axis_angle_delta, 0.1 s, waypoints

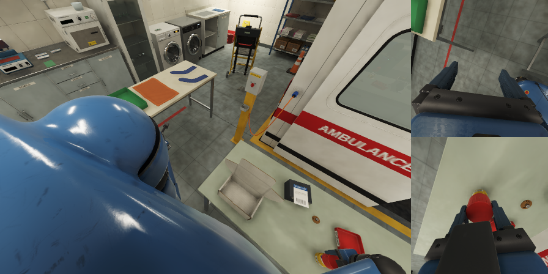R 395 -431 108, 0 -1 -100, 73 68 0, 55. L 273 549 246, 25 44 -86, 18 -90 -41, 94. Base. Camera 87 48 920, 46 39 -80, 65 -76 0

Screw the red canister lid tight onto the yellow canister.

right position: 0.2 -0.3 -0.3; rotation: 0.11 -0.28 -0.95 0.9; gripper: 4.5
left position: 0.0 0.0 0.0
base: -0.1 0.0 0.0
